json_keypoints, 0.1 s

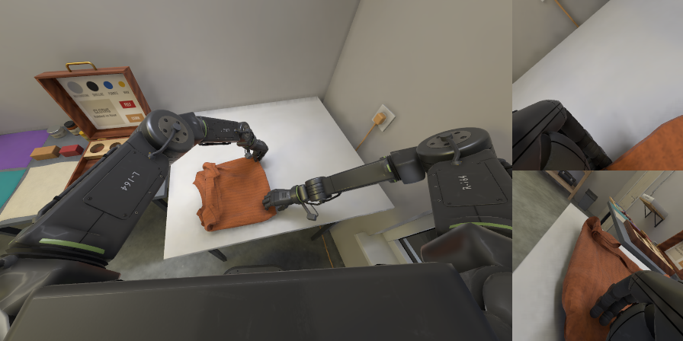R 367 -85 801, 2 18 -98, 12 98 18, 37, tips 13 15 104, 17 64 106, 3 64 105, -10 64 102, -23 66 92. L 590 -43 829, -4 9 -99, -39 92 10, 1, tips 12 -25 105, 15 -38 104, 2 -39 106, -10 -38 102, -24 -40 92. Base. Head -3 56. Camera 126 -5 1437, 55 -3 -83, -5 -100 0
{"right": {"points": [364.6, -106.3, 919.3, 364.0, -112.4, 796.2, 371.0, -57.2, 806.4], "thumb": [12.8, 14.5, 104.2], "index": [17.3, 63.5, 105.5], "middle": [3.4, 63.8, 105.1], "ring": [-10.5, 63.6, 102.4], "little": [-23.1, 66.1, 91.6]}, "left": {"points": [594.1, -53.9, 948.4, 585.6, -32.9, 830.0, 593.9, -52.4, 827.9], "thumb": [11.8, -24.5, 104.7], "index": [14.8, -38.0, 103.8], "middle": [2.4, -38.9, 106.0], "ring": [-10.5, -38.2, 102.2], "little": [-23.6, -40.3, 91.9]}, "base": [0.0, 0.0, 0.000], "head": [-0.052, 0.980]}

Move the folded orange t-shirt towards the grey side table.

{"right": {"points": [363.9, -101.2, 916.7, 363.3, -107.2, 793.5, 370.4, -51.9, 803.9], "thumb": [13.0, 14.6, 104.2], "middle": [3.3, 64.0, 105.7], "ring": [-10.4, 63.6, 102.4], "little": [-23.0, 66.2, 91.6]}, "left": {"points": [594.1, -54.0, 948.5, 585.8, -33.4, 830.1, 593.8, -52.2, 828.0], "thumb": [14.0, -42.9, 98.9], "index": [16.5, -31.2, 101.1], "middle": [3.7, -33.7, 102.8], "ring": [-10.4, -37.7, 101.9], "little": [-23.4, -40.5, 91.8]}}
